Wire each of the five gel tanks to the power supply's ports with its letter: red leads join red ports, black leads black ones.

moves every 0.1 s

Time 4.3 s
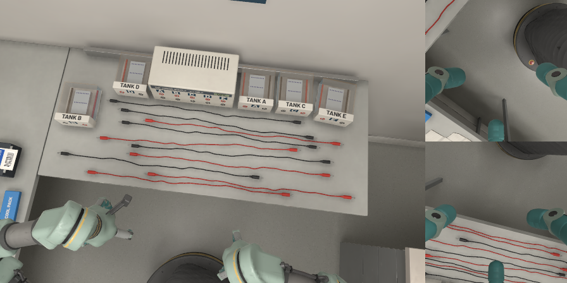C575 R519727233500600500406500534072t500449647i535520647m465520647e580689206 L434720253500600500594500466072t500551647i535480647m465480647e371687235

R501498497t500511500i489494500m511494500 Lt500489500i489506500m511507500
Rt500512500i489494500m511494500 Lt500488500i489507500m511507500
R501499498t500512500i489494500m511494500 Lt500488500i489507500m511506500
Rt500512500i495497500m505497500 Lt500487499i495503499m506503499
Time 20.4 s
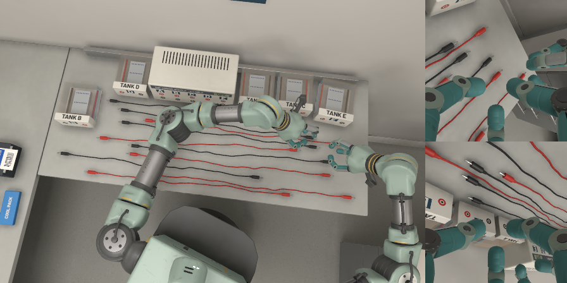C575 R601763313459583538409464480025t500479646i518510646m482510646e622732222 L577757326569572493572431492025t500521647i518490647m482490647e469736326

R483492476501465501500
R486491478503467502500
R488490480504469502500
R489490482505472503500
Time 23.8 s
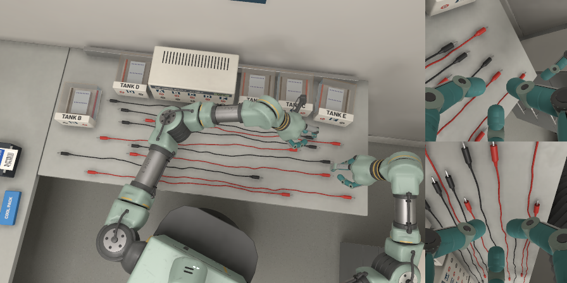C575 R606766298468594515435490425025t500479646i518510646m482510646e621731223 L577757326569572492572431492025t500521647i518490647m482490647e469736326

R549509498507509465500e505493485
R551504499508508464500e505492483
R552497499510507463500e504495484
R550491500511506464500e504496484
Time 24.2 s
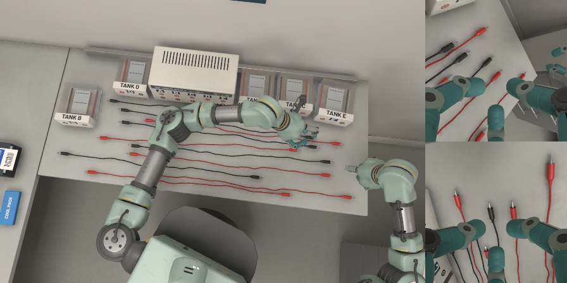C575 R621768299500597523430517430025t500479646i518510646m482510646e623729217 L577757326569572493572431492025t500521647i518490647m482490647e469736326

R546485501512504465500e504495483
R541480501512503467500e504494485
R535477502512501469500e503495486
R529475502511500472500e503497487
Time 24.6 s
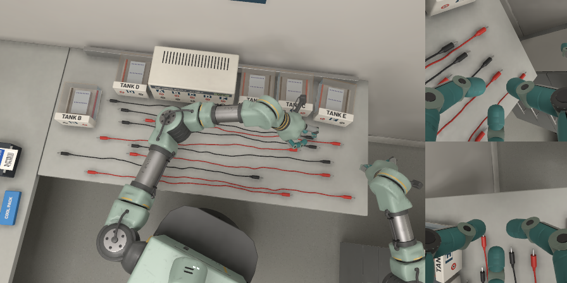C575 R637763300538586535441551438025t500479646i518510646m482510646e625727211 L577757326569572493572431492025t500521647i518490647m482490647e469737326

R523476502510499476500e502498489
R517478501509499480500e502500491
R511481501507498484500e501500493
R506486500505498489500e501501495
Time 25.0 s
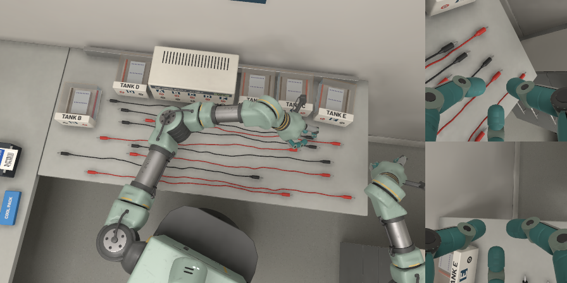C575 R643757301552574543453567442025t500479646i518510646m482510646e625726207 L577757326569572492572431492025t500521647i518490647m482490647e469736326

R503491500503499493500e500500498
hold
hold
hold
hold
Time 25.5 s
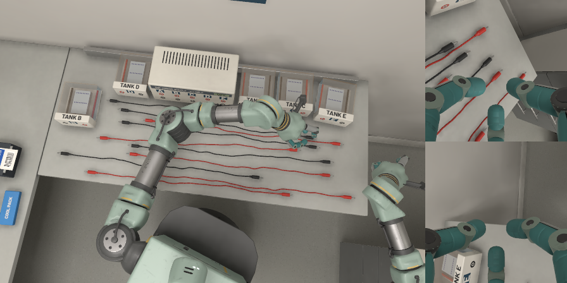C575 R644755301556569545458571444025t500479646i518510646m482510646e625726206 L577757326569572492572431492025t500521647i518490647m482490647e469736326

hold
L493500504501498501500
L483502514505494504500
L466505529510488508500
L448507545516481512500e470487511
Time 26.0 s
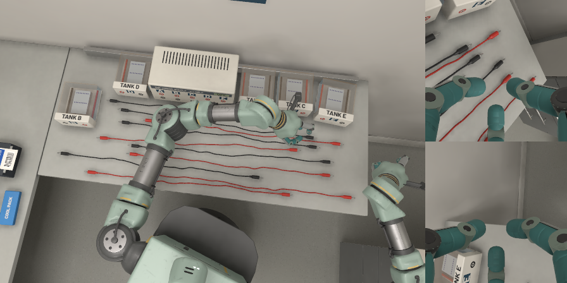C575 R644755301556569545458571444025t500479646i518510646m482510646e625726206 L572758331566575501575434493025t500521647i518490647m482490647e467735327

L431504558521474513500e459483513
L419500566524469513500e452480513
L414492567526467510500e446476512
L416487562525468506500
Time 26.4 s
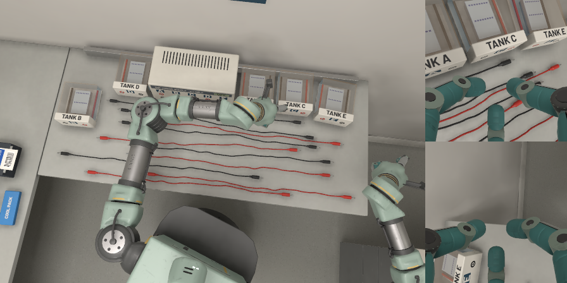C575 R644755301556569545458571444025t500479646i518510646m482510646e626725206 L548759351549578538584445503025t500521647i518490647m482490647e452729331

L426483550522472503500
L443484536517479501500
L463488521511487500500
L481493510506493500500
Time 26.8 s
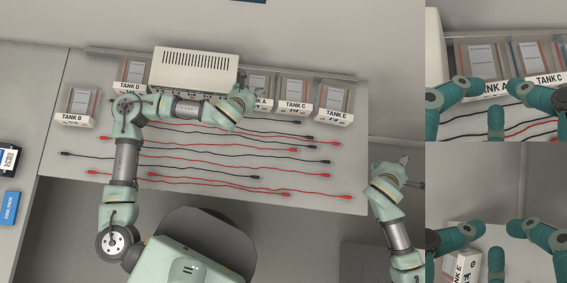C575 R644755301556569545458571444025t500479646i518510646m482510646e626726206 L531754363538570560583445512025t500521647i518490647m482490647e440725333

hold
hold
L498498500
hold
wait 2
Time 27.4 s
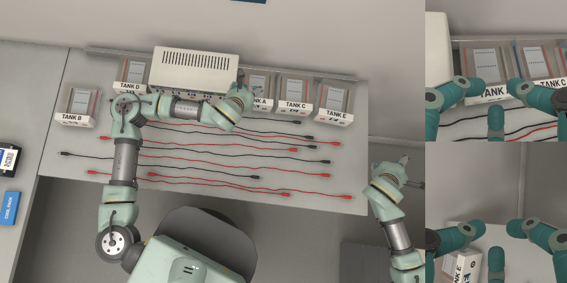C575 R644755301556569545458571444025t500479646i518510646m482510646e625726206 L530754363536569562583445513025t500521647i518490647m482490647e439724333

R498499499 L513511495497499496500
R499501499 L528525491494499492500
R499503499 L543538486492498488500
R499504500 L551545484491498486500
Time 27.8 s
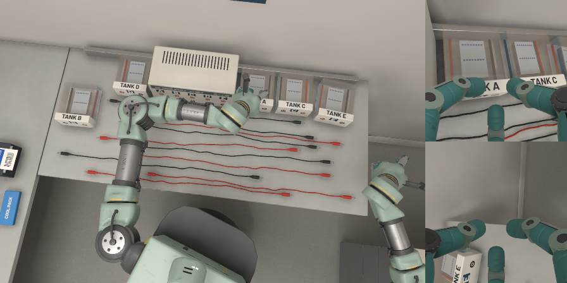C575 R644755301556569545458571444025t500479646i518510646m482510646e625726206 L536760362540570559579441516025t500521647i518490647m482490647e443729333

R499505500 L554547483490498485500
R498505500 L555548482490498485500
R498504499 L555549482490498485500
R498504499 L555549482490498486500
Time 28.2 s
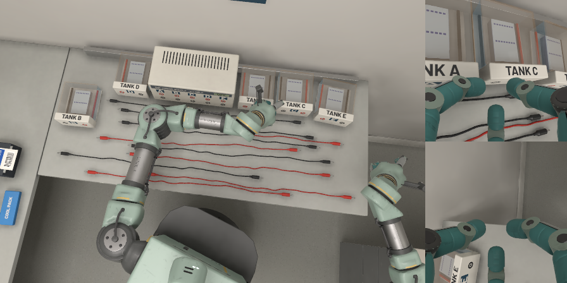C575 R644757301556569545458571444025t500479646i518510646m482510646e626727206 L553774357549569553569432524025t500521647i518490647m482490647e454741330

R498504499 L555551482490498486500
R498504499 L553551483490499486500
R498503500 L545552485491499486500
R498502500 L535549488492499488500
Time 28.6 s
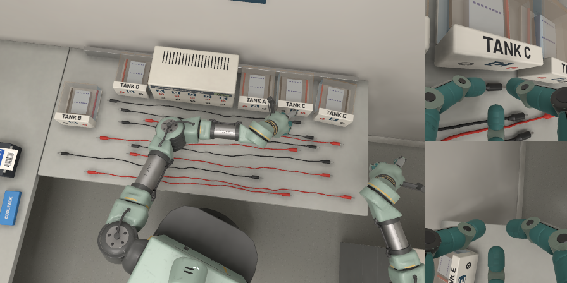C575 R644759301556569545458571444025t500479646i518510646m482510646e626728206 L572792352559566547557425534025t500521647i518490647m482490647e466754324

R498501500 L521536492495499491500
L511521495
hold
hold
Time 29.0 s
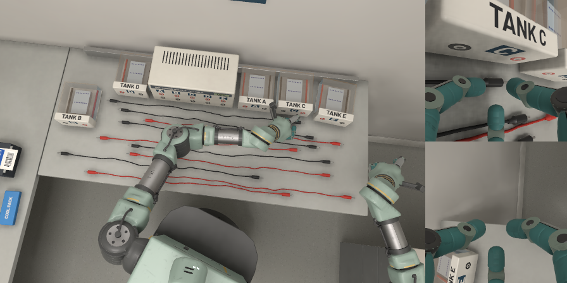C575 R644760301556569545458571444025t500479646i518510646m482510646e626728206 L576799350562564545552423537025t500521647i518490647m482490647e469761320

hold
hold
L505505504499500500500
L512511507
L515515509
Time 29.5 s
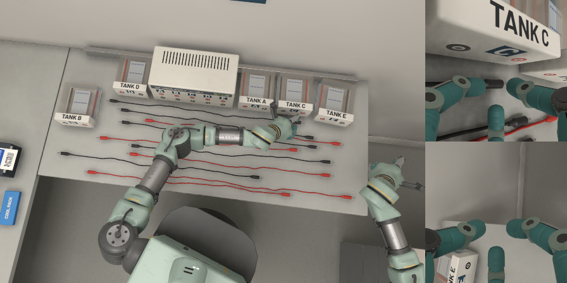C575 R644760301556569545458571444025t500479646i518510646m482510646e626728206 L578801351562564544552423537025t500521647i518490647m482490647e470761319

L515514508
L512512507
L509509506t500497500i497502500m502502500
L505506504t500496499i495503498m505503498
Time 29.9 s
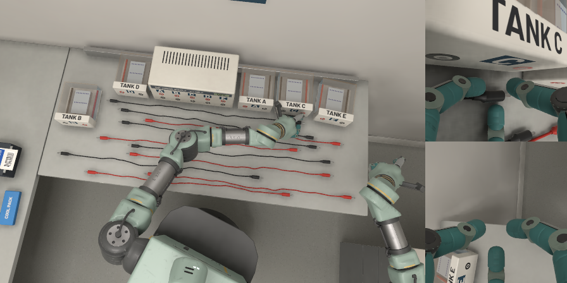C575 R644760301556569545458571444025t500479646i518510646m482510646e626728206 L582805353562564544552424537025t500520647i518490647m482490647e476762317

L502504502t500493497i491505496m509505496
Lt500493497i491504496m510504496
Lt500501501i501498502m499498502
Lt500504502i502496502m498496502
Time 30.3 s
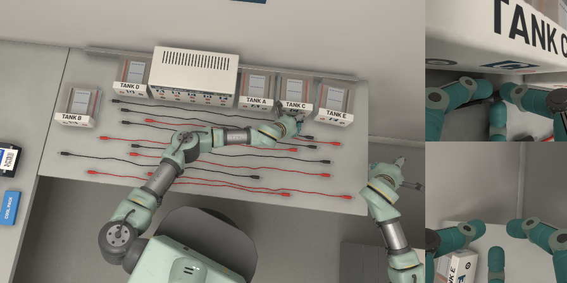C575 R644760301556569545458571444025t500479646i518510646m482510646e626728206 L583806354562564544552423537012t500513645i514495645m487495645e477762316

Lt500500502i502495502
Lt500499500i498498500m502499500
Lt500495498i493501498m507502498
Lt500494496i490503495m510504495
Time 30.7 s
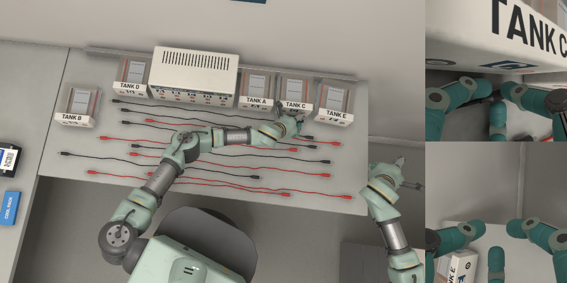C575 R644760301556569545458571444025t500479646i518510646m482510646e626728206 L583806354562564544552423537011t500513645i513495645m487495646e477762316

Li490503495m510503495
hold
Lt500499500
hold
L498498499t500500501i492501497m508501497
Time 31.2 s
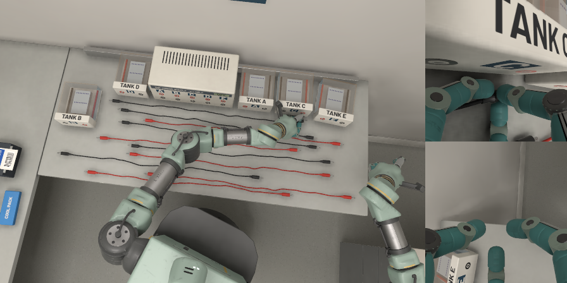C575 R644760301556569545458571444025t500479646i518510646m482510646e626728206 L583807354562564544552424537008t500509643i513496644m488496645e477762316

L496497496500503500500t500503501i495499499m505499498
L492497493500507500500
L489497489500513500500
L487497487500518500500
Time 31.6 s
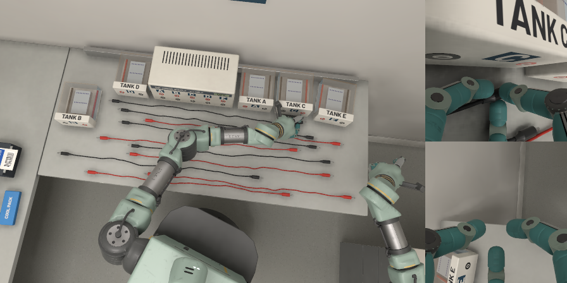C575 R644760301556569545458571444025t500479646i518510646m482510646e626728206 L582806352565564539555424533009t500512644i513496645m488496644e474762318

L485497485500521499500m504500499
L484498483500523500500
L484498484499521499500
L485498485500517500500t500499500
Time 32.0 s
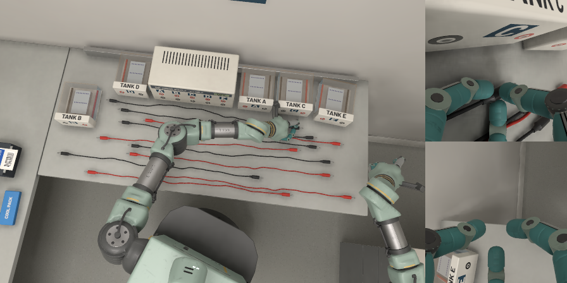C575 R644760301556569545458571444025t500479646i518510646m482510646e626728206 L578806347573564524561423520009t500512644i512495645m488496645e466759322

L489498489499511499500t500501501i498499499m502499499
L493499493500506500500t500505502i502496501m498496501
Lt500508502i505495501m494494501
Li505495502m494494502
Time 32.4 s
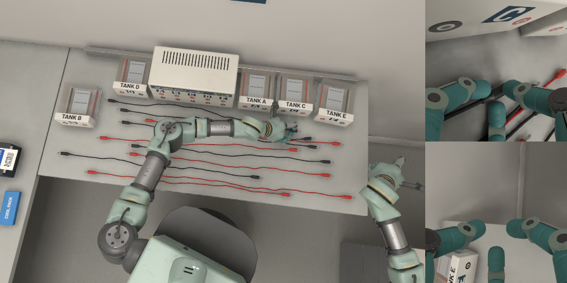C575 R644760301556569545458571444025t500479646i518510646m482510646e626728206 L576806345574564519562423516015t500517646i514493645m487493645e463758324

Li505495502m494495502
Li505495502m495495502
Lt500501500
L497499499i504495501m496495501
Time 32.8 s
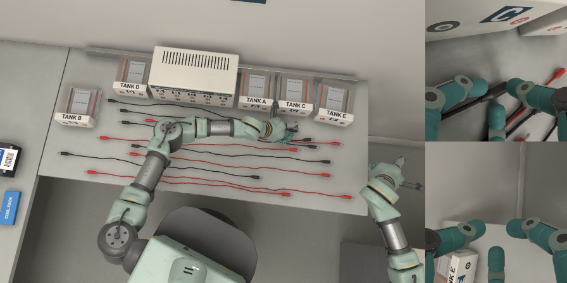C575 R644760301556569545458571444025t500479646i518510646m482510646e626728206 L576806345574564518562423516023t500520646i517492646m483491646e463757324

L488490497i504495501
L479481495i504495501m496495501
L478480495500500500500i502495501m497496501
Li499500500m501500500
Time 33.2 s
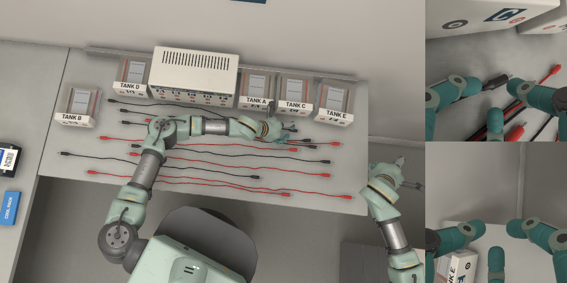C575 R644760301556569545458571444025t500479646i518510646m482510646e626728206 L571802344574564518562423516030t500521646i520486647m479487647e458756325

L492492497i498503500m502502500
Li498503500m503503500
Li498502500
hold
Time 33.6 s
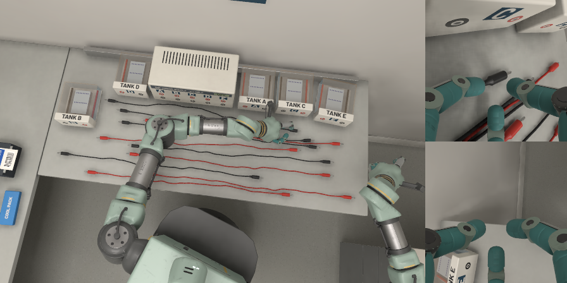C575 R644760301556569545458571444025t500479646i518510646m482510646e626728206 L570801344574564518562424516026t500521646i518489647m482489647e456755326

R496499501500500501500 L497497499
R483503508500501506500 L492492500
R468507518501503511500 L486487500500499500500
R454512528501504516500 L476483501500499501500
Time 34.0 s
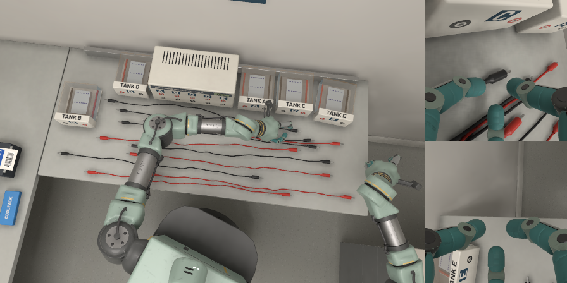C575 R639761304552573545452568444025t500479646i518510646m482510646e625728208 L568799344574564518562424516025t500521646i518490647m482490647e455754327

R445515534501505518500 L468483502
R441517536501505519500 L462484504499498502500
R438518536501505520500 L460486504
R438518536501505520500 L459487504499498502500
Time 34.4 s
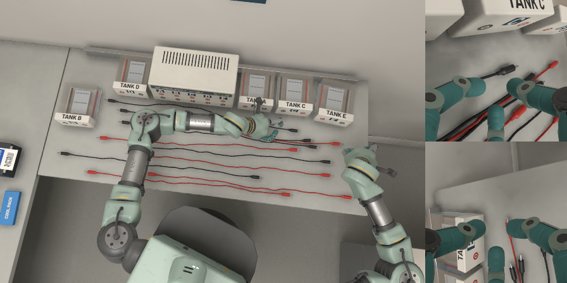C575 R622767314539581543437558448025t500479646i518510646m482510646e622728221 L558794345573566519563425518025t500521646i518490647m482490647e446751329

R438518536501504520500 L459487504
R438518537501504520500 L459488504500498502500e465494502
R438518537501504520500 L459488504e464494501
R438519537501505520500 L459489503499498501500
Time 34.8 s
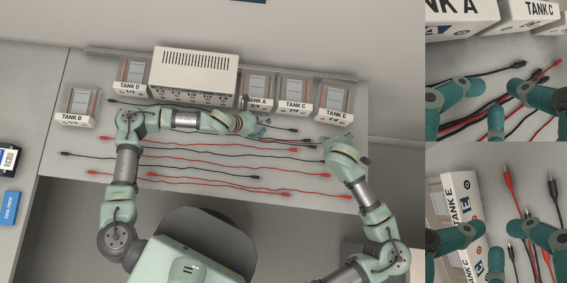C575 R603773325523588542424543451025t500479646i518510646m482510646e617730234 L546791346571567521564426519025t500521646i518490647m482490647e434748330

R439519536501505520500 L459489504499498501500
R439519536502505520500 L459488504499498501500
R439518536502505520500 L459488504500498502500
R439519536502505520500 L459488504500498502500
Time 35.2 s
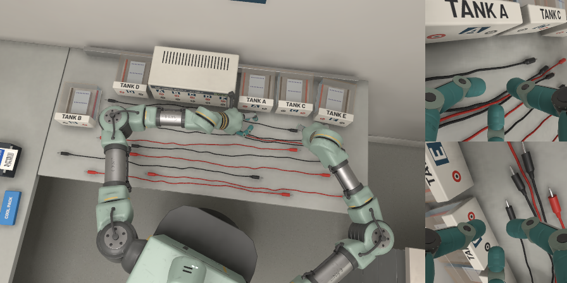C575 R584780336507591542414527456025t500479646i518510646m482510646e609734246 L533788348570568522565427521025t500521646i518490647m482490647e423745330

R440518536502504520500 L460489504500498502500
R444518534501504520500 L464490503499498502500
R450516530501504519500 L470491502
R464511521501504514500 L480493501
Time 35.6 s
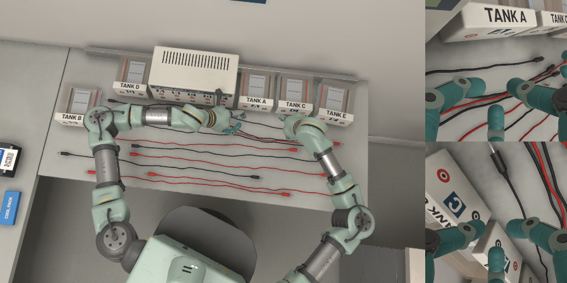C575 R567785347490590542409509460025t500479646i518510646m482510646e600740256 L522785349568569523566428523025t500521646i518490647m482490647e413742328

R479505511501502509500 L489496500500499501500
R492501503501501504500
R498499500
hold
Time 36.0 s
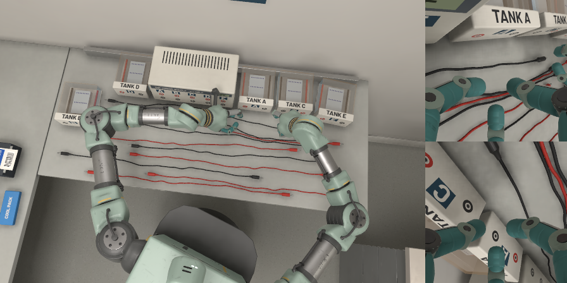C575 R563786349486589543408504461025t500479646i518510646m482510646e598742258 L521785349568570523566428523025t500521646i518490647m482490647e411741327

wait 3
R501498498
R502498498 L501498498
hold
hold
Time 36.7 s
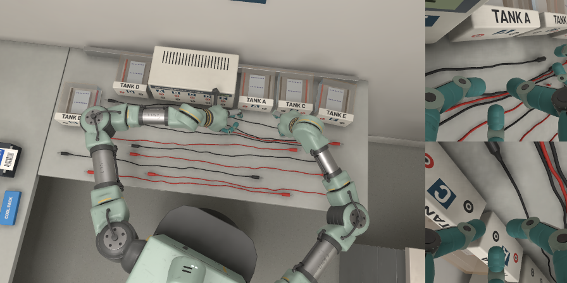C575 R563786349486589543408504461025t500479646i518510646m482510646e598742258 L521785349568570523566428523025t500521646i518490647m482490647e411741328

hold
hold
B500500499
B501498491
R500499498 B502495475
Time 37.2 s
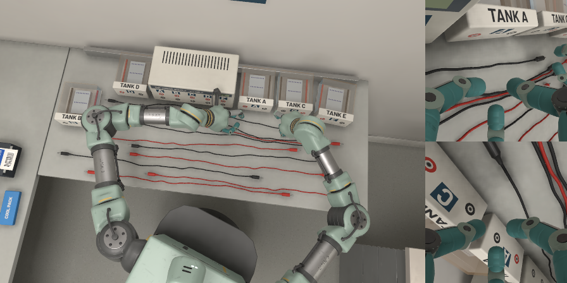C575 R566786348487589543407505463025t500479646i518510646m482510646e599742257 L523785349568570522566428522025t500521646i518490647m482490647e412741328

B504491457
B506488443
B507485434
B506484430
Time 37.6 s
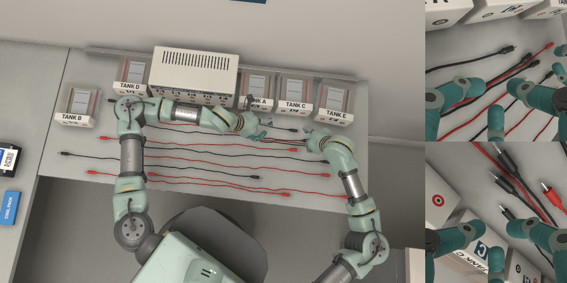C575 R594787331494589545402504479025t500479646i518510646m482510646e610742239 L552785340571570511569428511025t500521646i518490647m482490647e436741337

B506485431
B505487439
B504490451
B503493468
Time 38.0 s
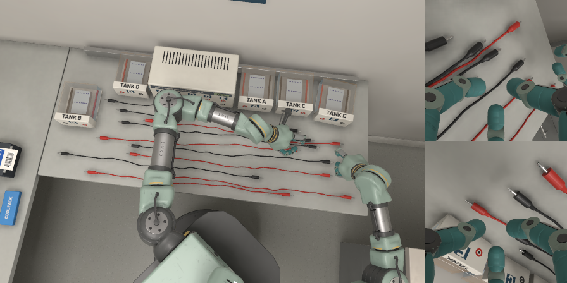C575 R616786312501589546400504493025t500479646i518510646m482510646e619742216 L576785327571570500570429500025t500521646i518490647m482490647e464741342

B502497485
hold
hold
hold
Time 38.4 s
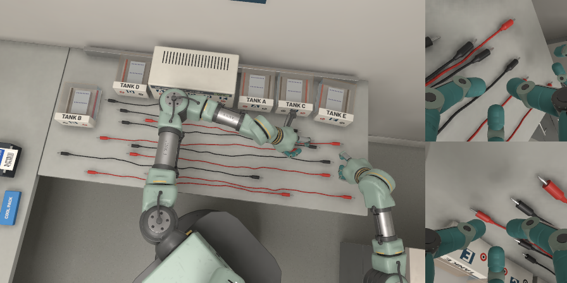C575 R619786309502589545400504496025t500479646i518510646m482510646e620742212 L579785325572570498570428499025t500521646i518490647m482490647e469741343

hold
hold
R488502513503501506500 L496503509
R475505529505503511500 L491507520500499501500
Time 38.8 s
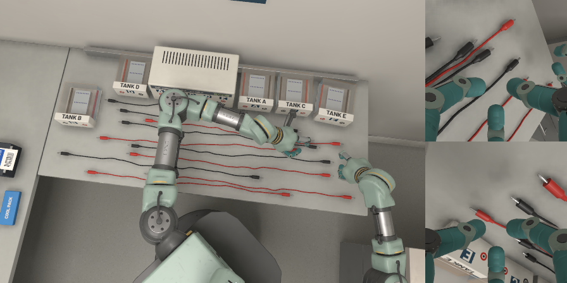C575 R619786310502589546400504496025t500479646i518510646m482510646e620742213 L579785325572570498570428499025t500521646i518490647m482490647e468741343

R462508545507504516500 L485512532500498501500
R456510554508505518500 L482515539500497502500
R453512558508505519500 L482519542
R454515557509505519500 L484522541501498502500
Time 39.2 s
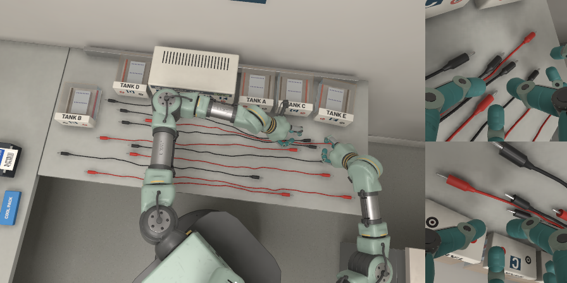C575 R605790327487584553401484501025t500479646i518510646m482510646e612747224 L574790337570571500571430501025t500521646i518490647m482490647e463741343

R459521551508505517500 L489525532501498501500
R467526542507504515500 L495526523501498501500
R478522527505503510500 L498520512
hold
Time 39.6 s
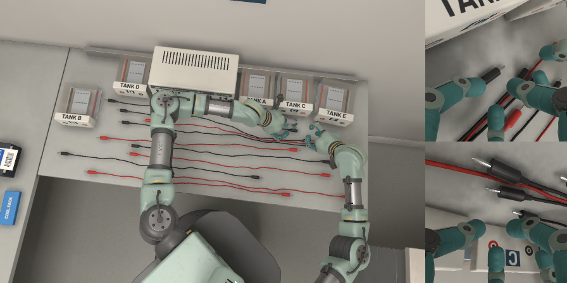C575 R594797340476578558405469503025t500479646i518510646m482510646e601753234 L572798345570572501572430501025t500521646i518490647m482490647e461744342

hold
hold
hold
hold
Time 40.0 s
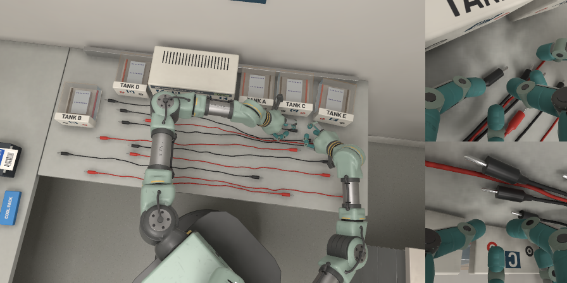C575 R594798341476577559405468503025t500479646i518510646m482510646e600755235 L572799345569572501572430501025t500521646i518490647m482490647e461745342

R494506508 L505505499
R490512516501499500500 L509511500
R488515520 L512514499
R490513517 L511514500
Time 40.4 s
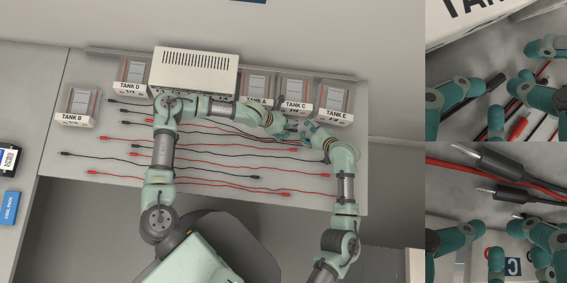C575 R591802345475576559405468502025t500479646i518510646m482510646e596755239 L574802345569572501572431501025t500521646i518490647m482490647e463747342

R493510510500499500500 L510511499
R496508504 L509509499
R498507500 L508507498
R498506498 L507506498t500496500i496502500m504502500
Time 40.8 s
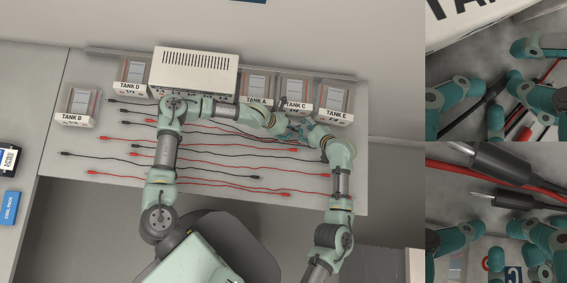C575 R590804348475576559405468501024t500479646i517510646m482510646e591755243 L577805346570572501572430501024t500521646i517490647m483490647e466749341

R499504498 L504504499i496503500m504503500
Ri502501501 L502504498t500496500i500499500m505502500
Ri504501502 L501504498t500495500i502498500m504502500
L500504498m504501500
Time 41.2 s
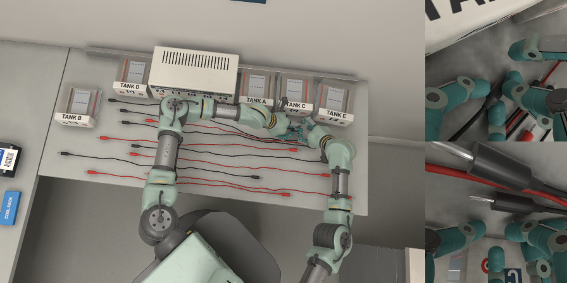C575 R590805348475576559405468501023t500480646i514510645m482510646e590755243 L578806346570572502572430501013t500515646i515493645m488494646e467749341

Ri506501503 Lt500495500m504501500
L500503499t500499500i500497501m501499500
Ri507501503 Lt500496497i494501498m506502497
Ri508501503 Lt500492495i489504495m511505493
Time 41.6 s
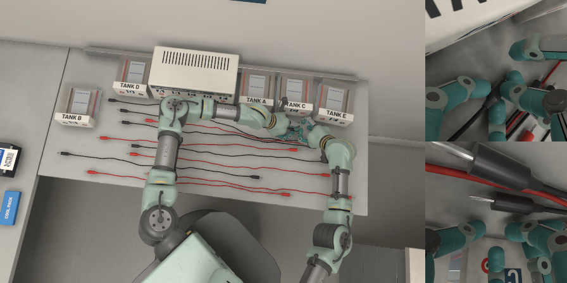C575 R590805348475576559405468501023t500480646i514510645m482510646e590755244 L578806346570572502572430501010t500513646i514494645m490495646e467750341

Ri509501503 Lt500489494i486505493m514507491
Li487504494
Ri510500503
Ri510500504 Lm513506493
R501500497i511500504 L499499499
R509492491500499498500 L499489497500499500500
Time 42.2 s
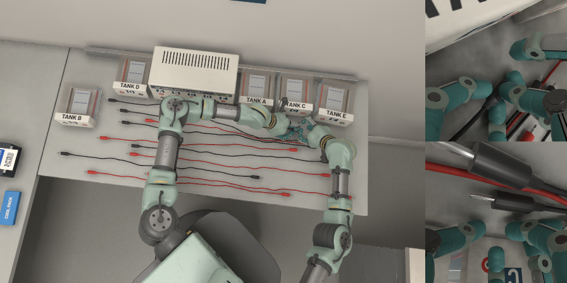C575 R590805348475576559405467501023t500480646i515510646m482510646e590755244 L578806345570571501571430501009t500512645i514495644m490496645e468750341

R519483483499497496500i512501503 L498476493501498499500
R522473469498494492500i511500503 L497465483502497497500
R518465456498492490500i502501500e543489463 L495458471504496496500
R510464445497491488500i494500498 L493461460505495495500
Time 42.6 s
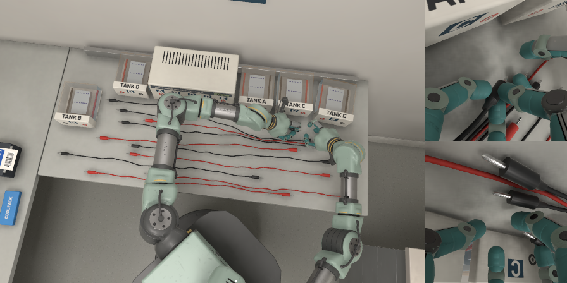C575 R596799342477579557404473498030t500480646i526510649m482510646e598754237 L577799342571570504570429502008t500511645i513494645m490495646e465747342

R503467439496490488500i492500497 L492464454505495495500
R499469438496490487500 L492469451505495494500
R496471438495489487500 L491472451505494494500
R495473442495490487500 L491476453505494494500
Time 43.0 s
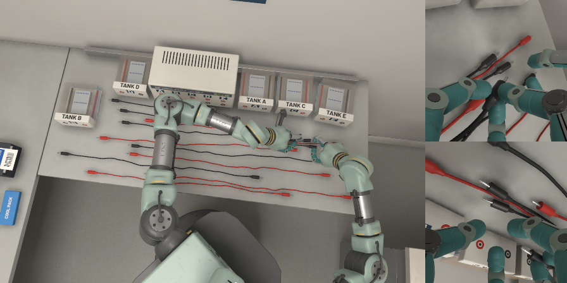C575 R597791326481583553402484490026t500480646i519511646m482510646e612750223 L575790331574567511567426501008t500511645i513494645m490495646e464747342

R495476448495490488500 L493478458504494494500t500492496m514507491
R497483463 L495484470503496495500
R498490478498495495500
hold
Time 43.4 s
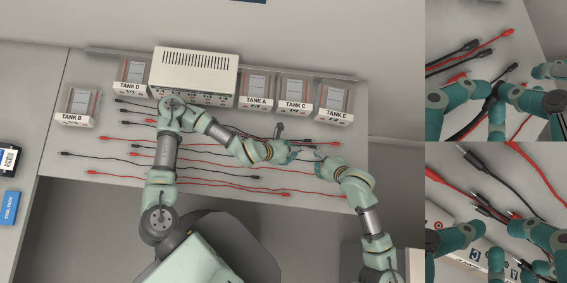C575 R596784311487587548402495481025t500480646i518511646m482510646e618745214 L573784319577562518562422502008t500511645i513494645m490495645e466750341

hold
hold
hold
hold
B500498505
